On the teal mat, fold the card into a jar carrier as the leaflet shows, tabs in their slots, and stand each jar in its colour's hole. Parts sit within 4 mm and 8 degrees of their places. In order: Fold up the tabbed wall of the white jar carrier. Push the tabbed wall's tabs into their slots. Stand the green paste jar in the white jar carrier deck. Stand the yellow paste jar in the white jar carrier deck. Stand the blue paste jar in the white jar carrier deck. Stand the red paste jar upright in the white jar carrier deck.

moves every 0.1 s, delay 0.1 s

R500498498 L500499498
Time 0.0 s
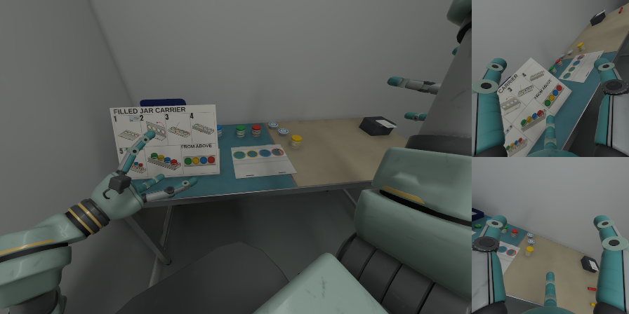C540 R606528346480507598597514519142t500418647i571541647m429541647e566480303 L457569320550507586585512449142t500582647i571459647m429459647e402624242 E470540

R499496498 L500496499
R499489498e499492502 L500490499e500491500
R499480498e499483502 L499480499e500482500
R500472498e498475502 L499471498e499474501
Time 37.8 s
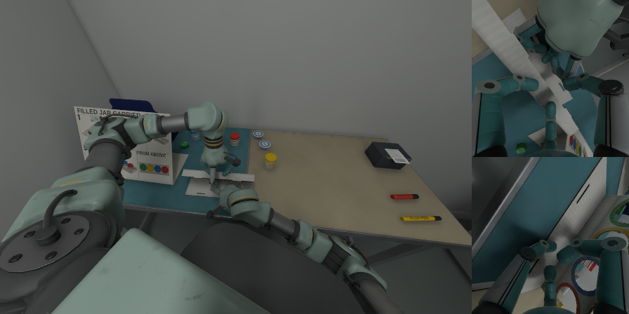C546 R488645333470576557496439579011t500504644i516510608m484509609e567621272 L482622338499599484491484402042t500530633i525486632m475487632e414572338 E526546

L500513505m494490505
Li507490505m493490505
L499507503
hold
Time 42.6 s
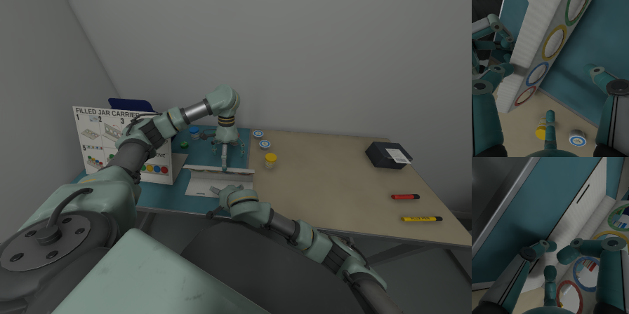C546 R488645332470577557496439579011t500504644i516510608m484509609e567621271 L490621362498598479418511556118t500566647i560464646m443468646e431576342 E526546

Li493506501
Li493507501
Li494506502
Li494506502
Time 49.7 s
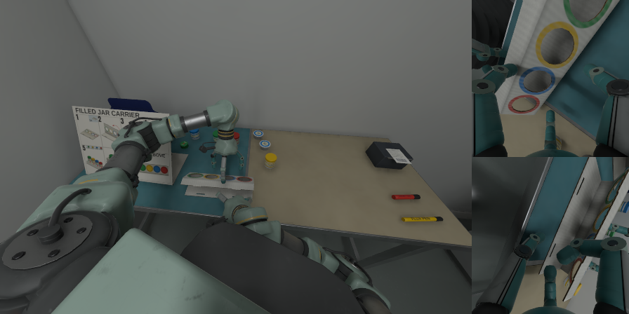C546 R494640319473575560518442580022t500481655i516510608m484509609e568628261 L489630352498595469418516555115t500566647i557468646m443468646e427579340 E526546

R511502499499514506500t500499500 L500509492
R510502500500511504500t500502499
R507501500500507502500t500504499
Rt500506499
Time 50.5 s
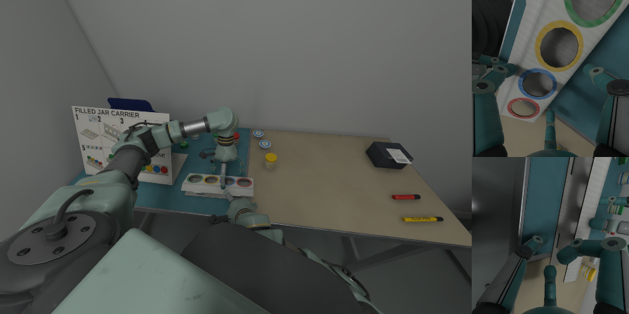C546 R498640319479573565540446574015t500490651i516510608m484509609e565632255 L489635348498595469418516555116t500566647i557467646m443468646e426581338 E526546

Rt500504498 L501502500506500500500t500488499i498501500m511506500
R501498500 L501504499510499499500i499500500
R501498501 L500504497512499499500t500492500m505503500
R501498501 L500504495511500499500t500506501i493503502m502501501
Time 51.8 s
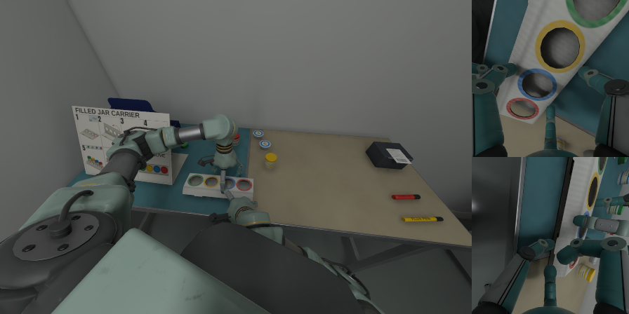C546 R499640320479573565540446574009t500500647i516510608m484509609e566632256 L489637347499599487418507557101t500558647i558468646m455475646e422584336 E526546

R501491507
R502494511e503492511
R502499513
R501503512
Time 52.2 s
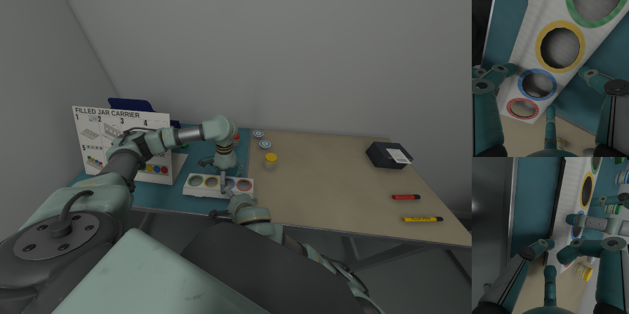C546 R499638323479573565540446574009t500500647i516510608m484509609e565631258 L489637347500599489418506557101t500558647i558468646m455475646e422584336 E526546

R501505510 L500500498t500497500i488506501m507502500
R501505508 L500500497t500495500
R502503505 Lt500494500i491505500m508502500
Rt500501499 L501500497500500501500t500493499i492504499m511503499
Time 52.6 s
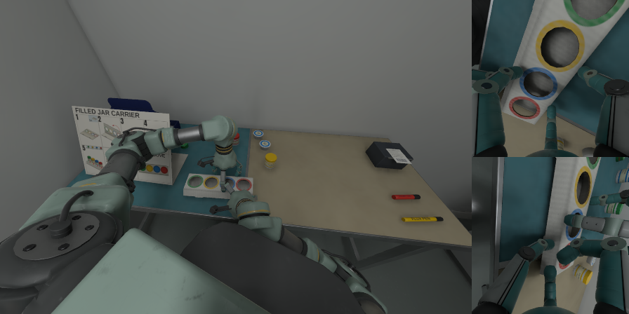C546 R499639326479574564540446574009t500499647i516510608m484509609e566629260 L489637347500599490418506557093t500557647i549472647m455478646e421584336 E526546

Lt500491499i490505499m513504499
Lt500490499i489506499m515504498
R501500501 Lt500489499i486508499m517505498
Lt500489500i484509499m519506498
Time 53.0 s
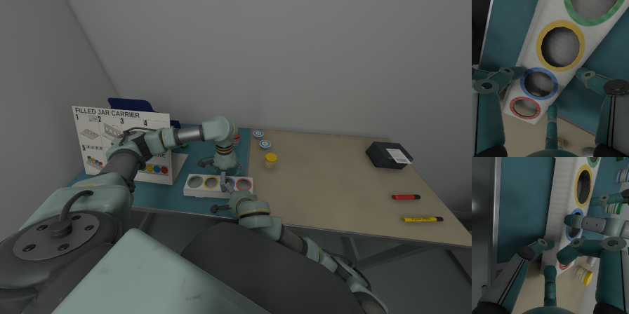C546 R499640327479574564540446574009t500499647i516510608m484509609e567629260 L489637347499600490418505557090t500553646i549472647m455479646e422584336 E526546

R502498502t500502500 L500500498495499501500t500492500i487507499m516504499
R502497502500499500500 L499500499492499501500t500496500i490505499m511500499
R502496503 L499500498490499501500t500498500i492504500m508497500
R502497504 L500500497490499500500t500499500i494504500m507495500
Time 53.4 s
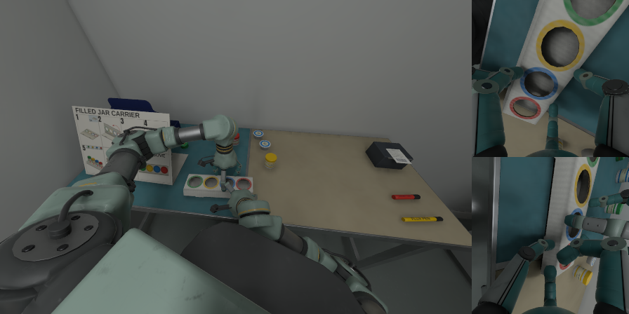C546 R499639327479574564540446574009t500501646i516510608m484509609e566629261 L489636348499599487417506556085t500550646i548472647m457483646e422583337 E526546

R502498505 L500501496492500500500t500498500m508497500
R501498506501500500500 L500501494494500500500t500501500m500493500
R501499507 Li501499499m499493500
R501500507t500504498 L501502492i501499500
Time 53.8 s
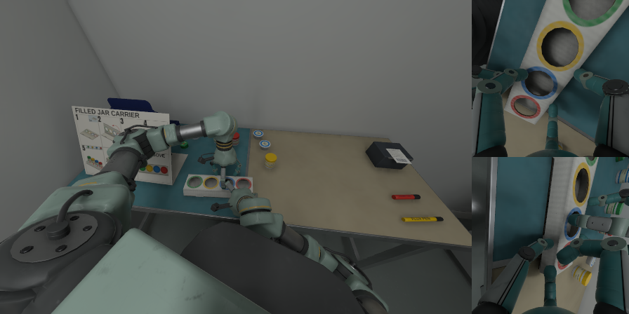C546 R499639328478574564539447575010t500498648i516510608m484509609e567628261 L489636348499598480417510555081t500550646i543476647m457482646e423582337 E526546

R501500506 L501502493497501500500t500497501m509497500
Rt500505497
hold
Rt500507496
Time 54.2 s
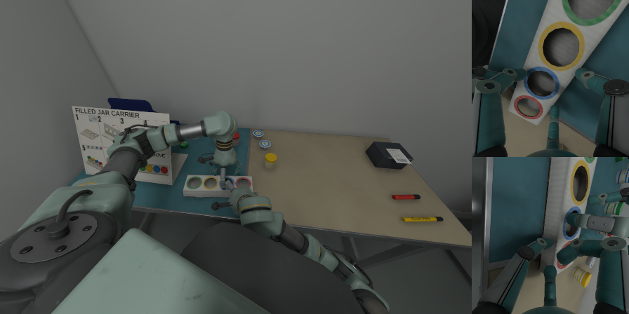C546 R499639329478574564539447575011t500497648i516510608m484509609e567628262 L488636347498598479417510555086t500553647i544475647m453483646e423582337 E526546

Rt500508496 Lt500497500
R501499503501500500500 L501502494498500500500
R501499501501498500500t500509495 L500502495498497500500
R502500498501496500500 L499502497498495500500
R502500495501496500500t500508495 L499502499
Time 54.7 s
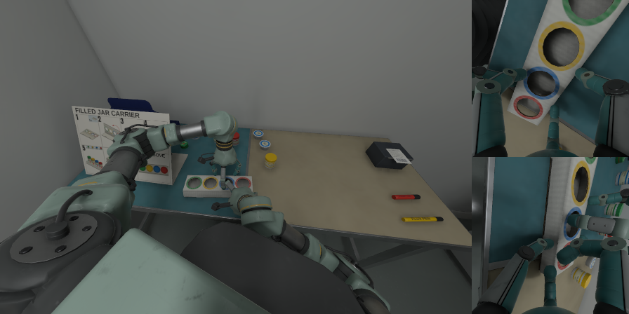C546 R499639329477574563538447576009t500499647i516510608m484509609e568627262 L488636347498598479416510553086t500553647i544475647m453483646e423582337 E526546

R502501492t500506497 L500502500t500501500i501499500m501491501
R501499490 L500502501499500499500
R501498489e503501497 L501501501
R500497489 L501500501500500500500
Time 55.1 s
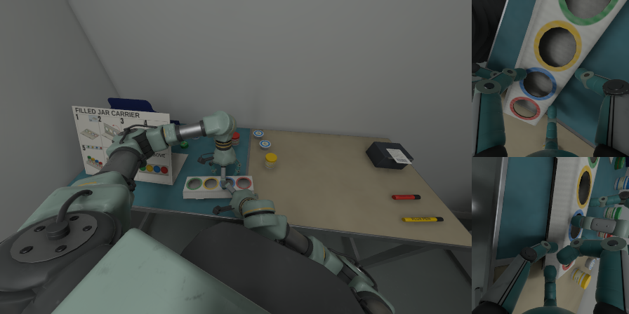C546 R499639326475573563535446577013t500507643i516510608m484509609e570628260 L488637348500597478414511550088t500553647i544474647m454477646e423582337 E526546

R500496490t500499501 L501499501501500500500i501500500m500497500
Rt500496503 Lm500497500
R501497496t500494503
Lm500499500
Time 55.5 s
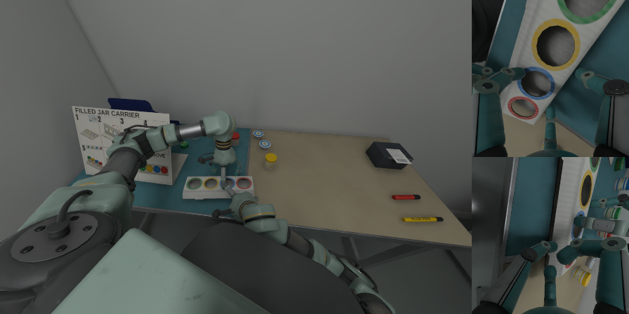C546 R499639323475573563535446577012t500504645i516510608m484509609e570628259 L488637348500598478414511550090t500553647i547474647m454474647e423582337 E526546

Rt500497501 Li499500500
hold
R499498499502500500500 L501499498
R499497498503501500500 L502500497
R499497498
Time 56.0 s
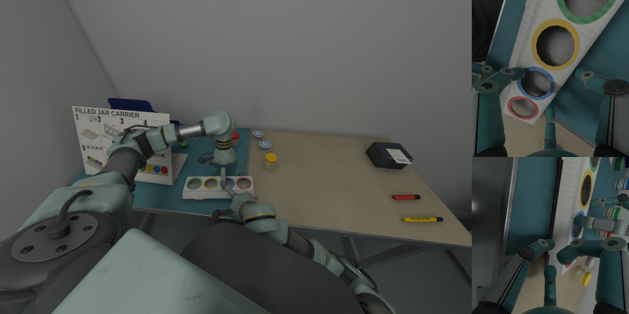C546 R499638323475573563535446576009t500500646i516510608m484509609e570629259 L488637348500598478414511550091t500553647i547473646m454473647e423582337 E526546

hold
Li498499500
R500499499 L501499499
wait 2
R501499502500498500500 L501499499500498500500i498499501
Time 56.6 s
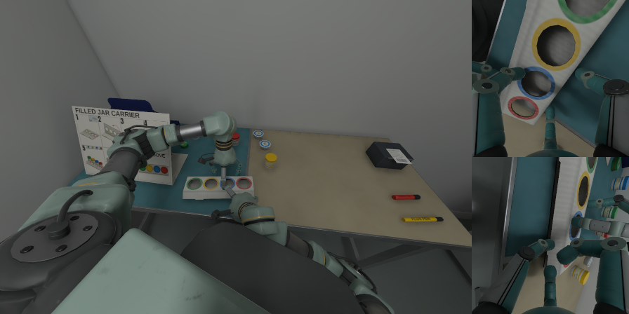C546 R499638323476572565536444575009t500500646i516510608m484509609e569629259 L489637348500598478414511550090t500553647i547474646m454474647e423583337 E526546

R502499506500497500500 L502499499500497500500
R503501507500497500500 L501499498499497500500
R502502507 L501499497499499500500
R501503506 L500499496
